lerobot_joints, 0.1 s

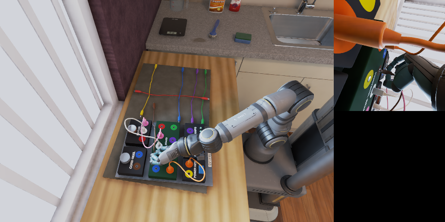R joints -18 2 15 106 -71 21 17, 542 202 965, 70 -40 -60, 57 82 12, 1, tips 12 29 90, 17 47 91, 6 38 53. Torso joints 356. Base. Camera 448 507 1623, 9 -61 -79, -99 -14 -1
{"j1.pos": -17.6, "j2.pos": 2.1, "j3.pos": 14.5, "j4.pos": 105.9, "j5.pos": -70.5, "j6.pos": 20.7, "j7.pos": 17.4, "grip.pos": 1, "thumb_x.pos": 12.0, "thumb_y.pos": 28.7, "thumb_z.pos": 90.0, "index_x.pos": 17.3, "index_y.pos": 46.7, "index_z.pos": 91.0, "middle_x.pos": 5.7, "middle_y.pos": 37.5, "middle_z.pos": 52.5, "t1.pos": 356.4, "forward.pos": 0.0, "left.pos": 0.0, "turn_left.pos": 0.0}

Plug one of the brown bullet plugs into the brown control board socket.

{"j1.pos": -17.8, "j2.pos": 2.1, "j3.pos": 14.6, "j4.pos": 106.4, "j5.pos": -71.4, "j6.pos": 20.7, "j7.pos": 18.5, "grip.pos": 0, "thumb_x.pos": 15.3, "thumb_y.pos": 40.5, "thumb_z.pos": 84.0, "index_x.pos": 18.1, "index_y.pos": 35.8, "index_z.pos": 84.5, "middle_x.pos": 5.7, "middle_y.pos": 37.5, "middle_z.pos": 52.4, "t1.pos": 356.2, "forward.pos": -0.1, "left.pos": 0.0, "turn_left.pos": 0.0}
